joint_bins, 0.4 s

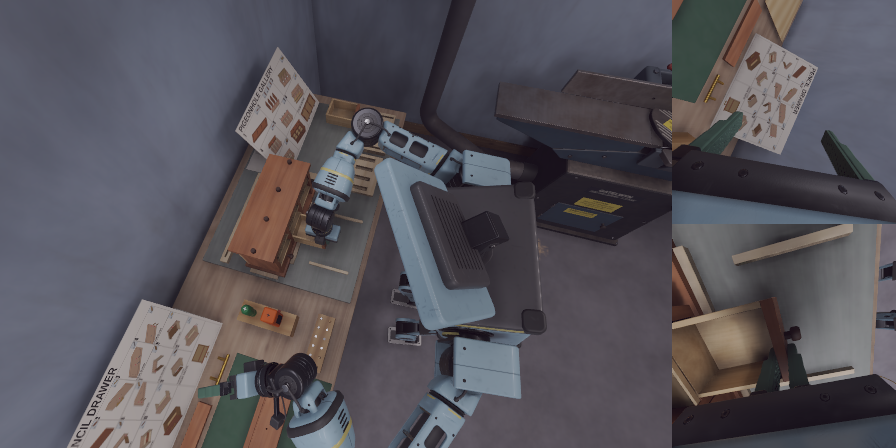R joints 119 27 -112 104 95 -71 -8, 456 -106 73, 0 -1 -100, -99 13 0, 12. L joints 110 64 -72 114 40 -81 -23, 598 382 342, 84 28 -46, 43 15 89, 110. Torso joints 461. Base. Camera 323 271 1182, 9 -37 -92, -99 -15 -3

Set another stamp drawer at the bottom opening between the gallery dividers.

123 124 132 102 132 124 107 0 128 128 128 128 128 128 128 255 128 128 128 128
